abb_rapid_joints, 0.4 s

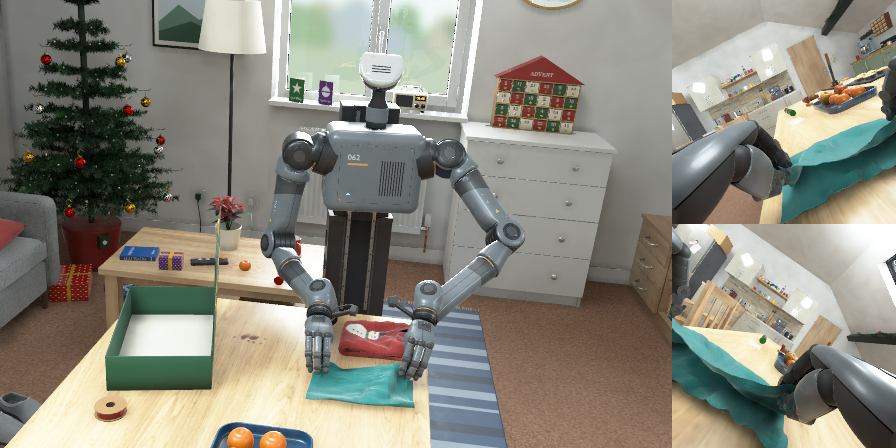R joints -1 12 -25 90 -55 -32 77, 629 -163 40, 57 -1 -82, 81 -16 57, 0, tips 14 46 121, 24 54 124, 6 58 125, -13 51 121. L joints 37 41 -71 88 -27 -35 109, 650 32 46, 40 -29 -87, -89 8 -44, 0, tips 14 -47 120, 24 -54 124, 6 -55 124, -13 -49 121. Torso joints 663. Base. Camera 2046 -319 917, -94 11 -34, 9 99 7
T_ROB_R: MoveAbsJ [-1.2,12.2,-24.6,90.3,-55.3,-31.6,77.2], vmax, fine, tool0;
T_ROB_R: g_MoveTo 0.0;
T_ROB_R: Set_thumb [14.3,45.9,120.9];
T_ROB_R: Set_index [24.2,54.4,124.2];
T_ROB_R: Set_middle [5.6,57.9,125.2];
T_ROB_R: Set_ring [-12.9,50.7,120.9];
T_ROB_L: MoveAbsJ [36.6,40.8,-70.9,88.1,-26.9,-35.5,109.1], vmax, fine, tool0;
T_ROB_L: g_MoveTo 0.0;
T_ROB_L: Set_thumb [14.3,-46.6,120.3];
T_ROB_L: Set_index [24.1,-53.6,124.3];
T_ROB_L: Set_middle [5.6,-55.2,124.1];
T_ROB_L: Set_ring [-12.8,-49.3,121.1];
Set_torso [663.5];
Set_base [0.0,0.0,0.0];

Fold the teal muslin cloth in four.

T_ROB_R: MoveAbsJ [-2.6,13.3,-25.9,89.8,-59.8,-31.2,82.6], vmax, fine, tool0;
T_ROB_R: Set_thumb [20.5,67.6,109.7];
T_ROB_R: Set_index [23.3,38.8,117.1];
T_ROB_R: Set_middle [5.6,47.2,120.2];
T_ROB_R: Set_ring [-13.0,51.0,120.9];
T_ROB_L: MoveAbsJ [34.1,40.6,-70.4,87.8,-30.3,-35.1,110.7], vmax, fine, tool0;
T_ROB_L: Set_thumb [20.3,-67.3,109.4];
T_ROB_L: Set_index [23.1,-37.9,117.0];
T_ROB_L: Set_middle [5.6,-46.3,119.8];
T_ROB_L: Set_ring [-12.9,-49.7,121.1];
